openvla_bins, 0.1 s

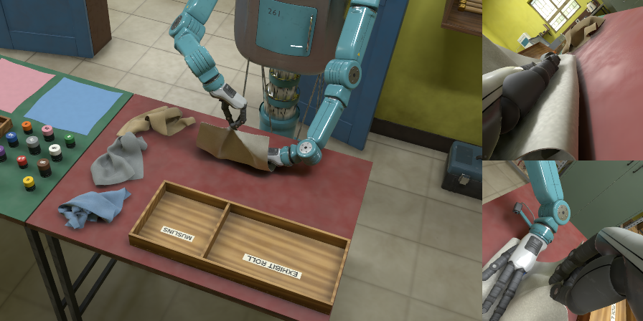R -26 -116 1647, -7 73 68, 94 28 -21, 0, tips 14 45 122, 22 56 125, 5 51 122. L 28 25 1809, -50 56 66, 85 46 26, 30, tips 56 -104 74, 27 -144 97, 4 -153 102. Base. Camera 2025, 6 -71 -70

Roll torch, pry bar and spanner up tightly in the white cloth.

129 127 131 124 126 129 0 128 128 128 128 128 128 128 128 128 128 128 128 128 128 128 75 128 128 128 128 128 128 128 128 128 128 128 128
